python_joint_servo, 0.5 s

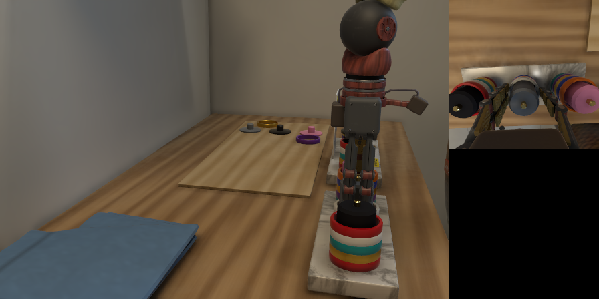R joints -36 17 42 98 1 23 41, 422 285 77, 0 0 -100, -9 -100 0, 71. Torso joints 317. Base. Camera 505 1030 372, 17 -95 -27, -98 -18 -1
arm.servo_j([-0.626, 0.303, 0.726, 1.710, 0.010, 0.400, 0.711])
arm.gripper.move(0.071)
torso.move(0.317)
base.move(0.000, 0.000, 0.000)

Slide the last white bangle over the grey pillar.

arm.servo_j([-0.625, 0.309, 0.729, 1.707, 0.011, 0.397, 0.710])
arm.gripper.move(0.084)
